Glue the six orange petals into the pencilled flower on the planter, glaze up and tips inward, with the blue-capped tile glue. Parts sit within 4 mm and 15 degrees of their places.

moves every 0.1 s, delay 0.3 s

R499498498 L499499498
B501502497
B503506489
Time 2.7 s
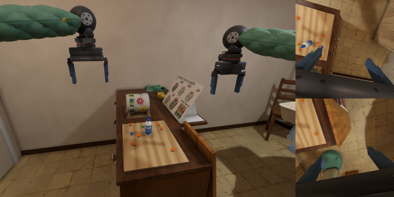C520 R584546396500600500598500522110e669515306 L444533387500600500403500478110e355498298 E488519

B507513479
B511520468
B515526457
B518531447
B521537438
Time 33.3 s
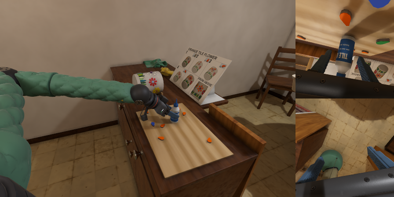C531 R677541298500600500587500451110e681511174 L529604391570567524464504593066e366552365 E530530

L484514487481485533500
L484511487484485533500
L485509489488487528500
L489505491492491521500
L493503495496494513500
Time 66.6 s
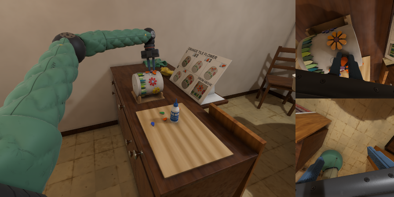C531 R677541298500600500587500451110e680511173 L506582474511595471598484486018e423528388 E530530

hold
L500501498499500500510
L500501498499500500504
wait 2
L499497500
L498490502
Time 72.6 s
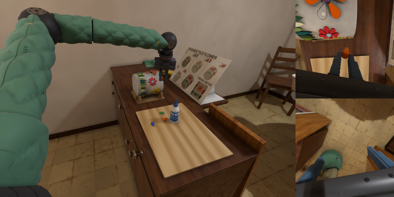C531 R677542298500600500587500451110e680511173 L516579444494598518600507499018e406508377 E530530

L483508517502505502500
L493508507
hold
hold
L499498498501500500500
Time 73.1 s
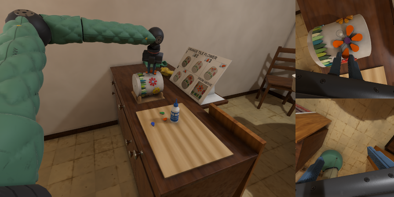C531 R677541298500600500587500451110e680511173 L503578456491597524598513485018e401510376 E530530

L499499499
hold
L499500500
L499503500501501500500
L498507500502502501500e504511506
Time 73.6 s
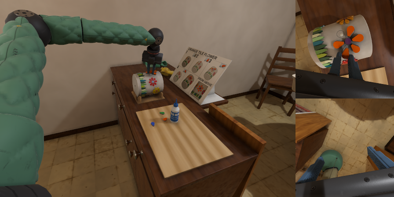C531 R677541298500600500587500451110e680511173 L503578456491596525598513485018e401510376 E530530

L498509501502501501500e504517508
L497508502e504515507
L497504502e505509505
hold
hold
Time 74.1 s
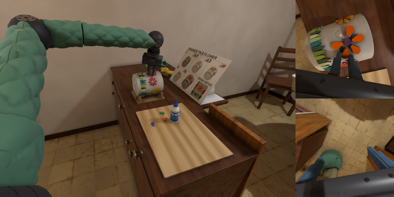C531 R677541298500600500587500451110e680511173 L503581457490596527598515484018e400514377 E530530

hold
L498500500500500500510
L498500500500500500504
hold
hold
hold
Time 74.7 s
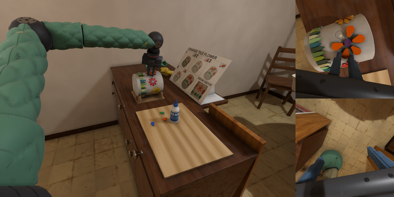C531 R677541298500600500587500451110e680511174 L503581457490596527598515483023e400515377 E530530

hold
L499498499
L500492498
L501485495
L504481488499501500500
L507483481498503500528
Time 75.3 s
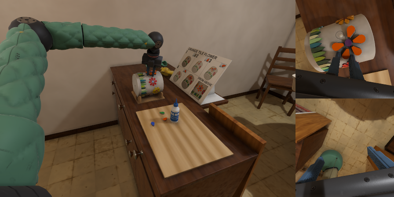C531 R677541298500600500587500451110e680511173 L503581457490596527598515484022e400514377 E530530

L514487468496507500500
L520492455494510500500
L524496446492512500500e509495502
L525498442492513500500e511494502
L526500441492514500500e513496504
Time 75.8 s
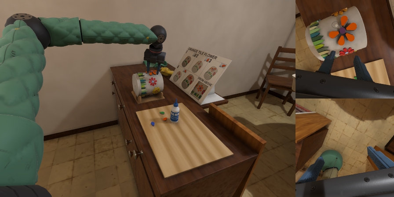C531 R677541298500600500587500451110e680511173 L509574445492597523596514475050e399512376 E530530

L526503440491514500500e513499505
L526506442491513499500e516501507
L525509443492513498500e517502507
L524510445492513498500
L521509451493512498500
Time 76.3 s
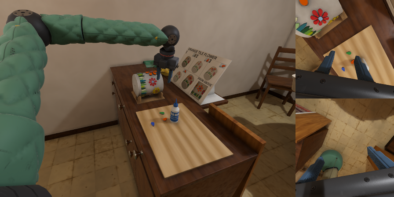C531 R677542298500600500587500451110e680511174 L523575415496599510587509451050e403510377 E530530

L516507463494509498500
L510505476496506499500
L504502487
hold
hold
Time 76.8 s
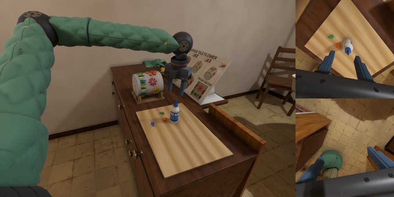C531 R677542298500600500587500451110e680511174 L533580394500600501577501436050e408511379 E530530

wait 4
L498499500
hold
hold
hold
L499507500
L499517500e506506504
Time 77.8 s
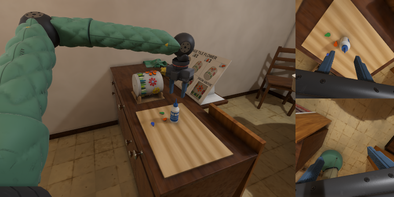C531 R677542298500600500587500451110e680511174 L533580393500600500576500435050e408511379 E530530

L498526500e506509505
L499528500e506513507
L499526500e506512507
L499520499e506510506
L498511499e505506504
hold
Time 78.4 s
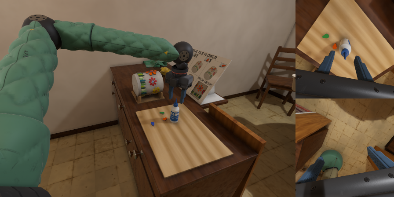C531 R677541298500600500587500451110e680511174 L533591393500600500576500435050e409515381 E530530

L499499499500500499500
L499498500500500499466
hold
hold
L499499499
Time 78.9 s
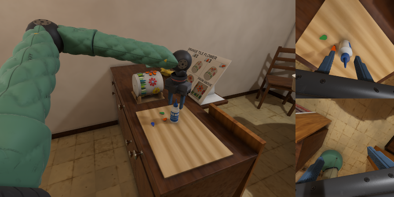C531 R677542298500600500587500451110e680511174 L533596393500600500576500435050e409517382 E530530

hold
hold
hold
hold
L499493500
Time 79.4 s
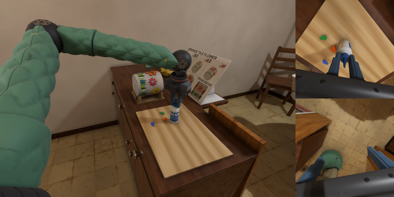C531 R677542298500600500587500451110e680511174 L533596393500600500576500435021e409517382 E530530

L500487501
L506487505
L510493509
L509501508
L504506505
L500508501
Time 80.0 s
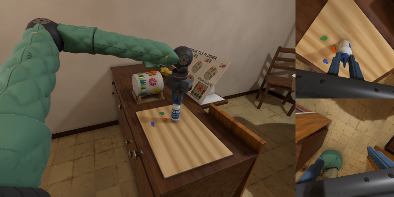C531 R677542298500600500587500451110e680511174 L536592395500600500576500435021e411515382 E530530

L498507500
hold
L499500499
hold
hold
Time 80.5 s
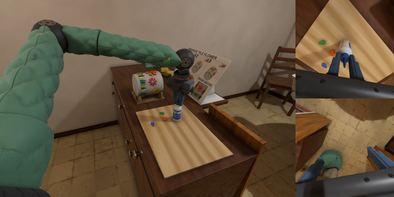C531 R677542298500600500587500451110e680511174 L537596396500600500576500435021e413517383 E530530

L499499500500500500525
hold
hold
hold
L499497499
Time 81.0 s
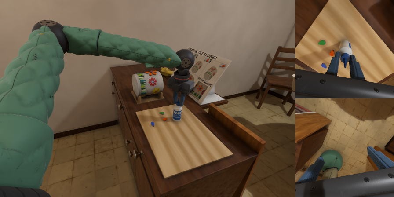C531 R677542298500600500587500451110e680511174 L537596396500600500576500435046e413517383 E530530

L499489499e504494499
L498480498
L493478492
L486487484500500500485
L477513478
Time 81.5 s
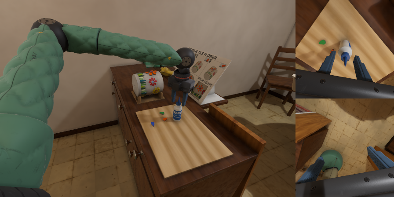C531 R677541298500600500587500451110e680511174 L537592396500600500576500435046e413514382 E530530

L471538478
L469551492e483525502
L472548507e486524502
L480535514e492518502
L487523512
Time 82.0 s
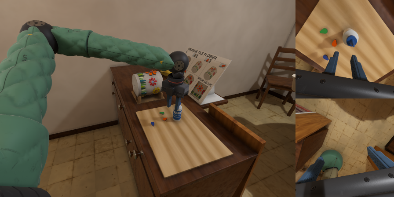C531 R677541298500600500587500451110e680511174 L526601388500600500576500435031e403520380 E530530

L493510507
hold
hold
hold
L499505500500501500500
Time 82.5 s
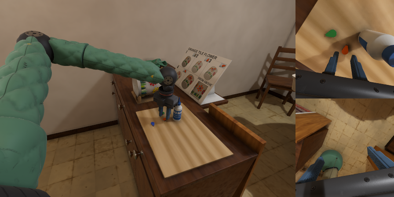C531 R677541298500600500587500451110e680511174 L520613393500600500576500435031e398525380 E530530

L499511500500502500500
L499514500500503500500
L499511499
L498507499
hold
hold
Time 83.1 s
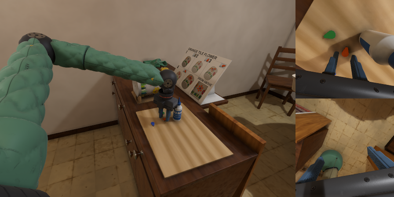C531 R677541298500600500587500451110e680511174 L521617393500600500574500433031e399527381 E530530

L499498500500500500483
hold
hold
hold
hold
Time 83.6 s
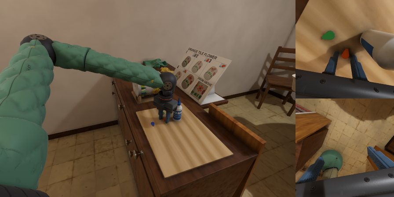C531 R677541298500600500587500451110e680511174 L521618393500600500574500433030e399528381 E530530

hold
L499489500500501500500
L498477502500503500500e500491498
L496462510498509499500e496490496
L494451518497517498500e492489494
L492444524496522498500
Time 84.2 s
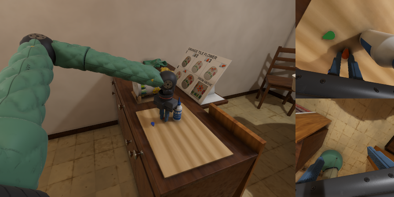C531 R677541298500600500587500451110e680511174 L520614393500600500573500431018e399526380 E530530

L491441528496525497500
L490443531496526497500
L489447536496527496500e502494499
L487453542496528496500e506495501
L485461549496528495500e509499504
